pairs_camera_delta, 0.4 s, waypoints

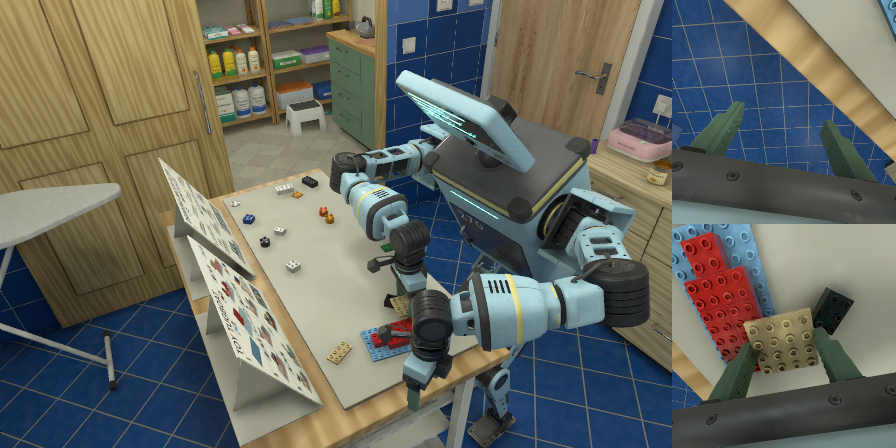R 179 200 1174, 5 81 59, -28 -55 79, 63. L 178 332 933, 4 82 58, 57 -49 66, 82. Base. Camera 1764, -5 -81 -58

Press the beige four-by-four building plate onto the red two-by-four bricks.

R: position x=+28 y=+31 z=-34 rotation rx=-0.3 ry=-0.6 rz=-0.9 grip=-10 | L: position x=+0 y=+0 z=+0 | base forward=+0 left=+0 turn_left=+0.0
